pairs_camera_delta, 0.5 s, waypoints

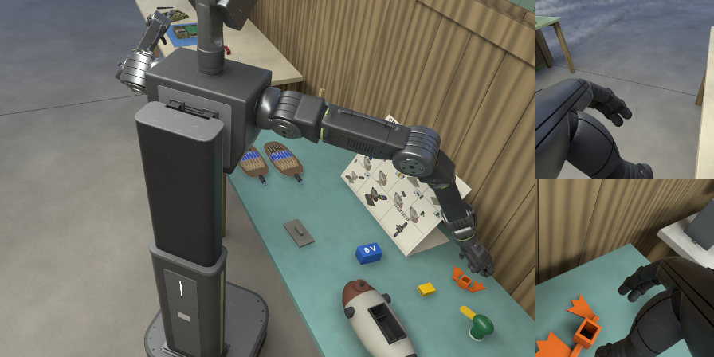R 606 252 1236, 9 59 80, 69 54 -48, 57, tips 12 4 105, 20 74 106, 6 75 105, -9 34 56, -18 33 50. L -465 -582 1770, 15 26 95, 92 31 -23, 50, tips 12 -7 104, 20 -70 105, 6 -70 105, -8 -34 55, -18 -33 50. Base. Camera 1888, 8 -74 -67

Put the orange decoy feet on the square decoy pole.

R: position x=+5 y=+41 z=+33 rotation rx=-1.6 ry=+1.5 rz=+0.9 grip=-1 thumb thumb_x=+0 thumb_y=+1 thumb_z=+0 index index_x=+0 index_y=+0 index_z=+0 middle middle_x=+0 middle_y=-1 middle_z=+0 ring ring_x=+0 ring_y=+0 ring_z=+0 little little_x=+0 little_y=+0 little_z=+0 | L: position x=+0 y=+0 z=+0 rotation rx=+0.0 ry=+0.1 rz=-0.1 grip=-1 thumb thumb_x=+0 thumb_y=+0 thumb_z=+0 index index_x=+0 index_y=+0 index_z=+0 middle middle_x=+0 middle_y=+0 middle_z=+0 ring ring_x=+0 ring_y=+0 ring_z=+0 little little_x=+0 little_y=+0 little_z=+0 | base forward=+0 left=+0 turn_left=+0.0
